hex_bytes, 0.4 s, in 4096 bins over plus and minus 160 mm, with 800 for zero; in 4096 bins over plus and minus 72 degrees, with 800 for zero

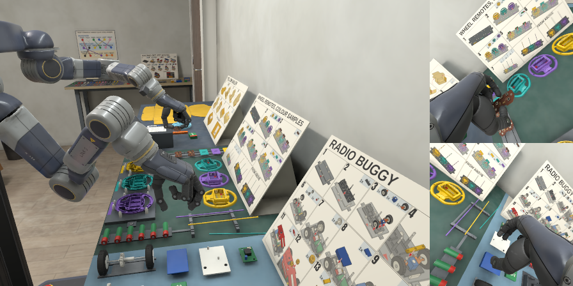R -88 349 567, 0 100 0, 99 0 16, 44, tips 15 17 124, 23 76 126, 6 76 125, -10 40 66, -22 39 60. L -146 329 1061, 5 100 0, -100 5 -5, 12, tips 17 -28 106, 17 -65 109, 6 -45 63, -11 -43 56, -22 -42 51. Base. Camera 473, -1 34 94, 100 2 0

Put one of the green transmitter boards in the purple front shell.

8008008008008008008C0800800800800800800800800800800800800800800800C2F6A26A181680384EFFF800800800800800800800800800800800800800800800800800800
